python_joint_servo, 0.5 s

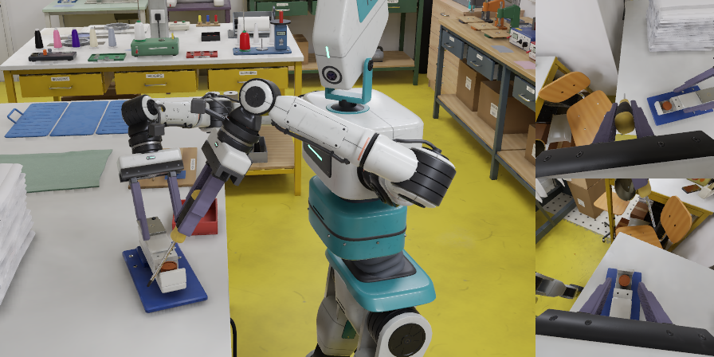R joints 96 -8 -69 43 -78 84 -43, 534 169 135, -6 54 -84, 99 11 0, 60. L joints 149 64 -118 101 -80 83 34, 512 360 243, 55 0 -84, 0 -100 0, 29. Torso joints 396. Base. Camera 646 1449 791, -23 -89 -39, -97 26 -1
right.servo_j([1.681, -0.142, -1.200, 0.743, -1.353, 1.474, -0.759])
right.gripper.move(0.060)
left.servo_j([2.599, 1.112, -2.065, 1.769, -1.396, 1.452, 0.600])
left.gripper.move(0.029)
torso.move(0.396)
base.move(0.000, 0.000, 0.000)

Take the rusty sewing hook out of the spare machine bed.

right.servo_j([1.632, -0.162, -1.227, 0.754, -1.377, 1.420, -0.758])
right.gripper.move(0.052)
left.gripper.move(0.010)
